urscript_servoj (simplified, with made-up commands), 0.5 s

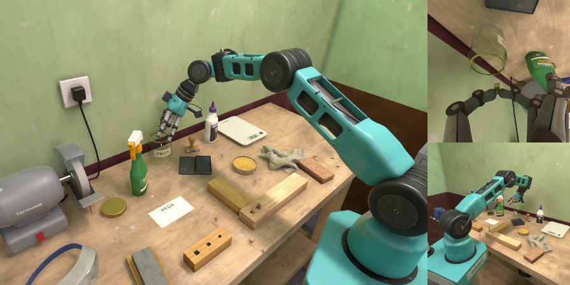R joints 19 61 53 -42 41 -118, 721 -62 966, 39 40 -83, -71 71 1, 2, tips 0 -11 108, 19 75 116, 0 6 110, -19 75 117. Camera 148 597 1466, 41 -73 -54, -85 -52 7
servoj([0.3271, 1.0571, 0.9310, -0.7385, 0.7171, -2.0660])
rq_move(250)
set_thumb([0.000, -0.011, 0.108])
set_index([0.019, 0.075, 0.116])
set_middle([0.000, 0.006, 0.110])
set_ring([-0.019, 0.075, 0.117])

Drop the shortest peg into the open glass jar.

servoj([0.3293, 1.1529, 0.7872, -0.7588, 0.7401, -2.0267])
rq_move(255)
set_thumb([0.000, -0.009, 0.106])
set_index([0.019, 0.074, 0.117])
set_middle([0.000, 0.003, 0.108])
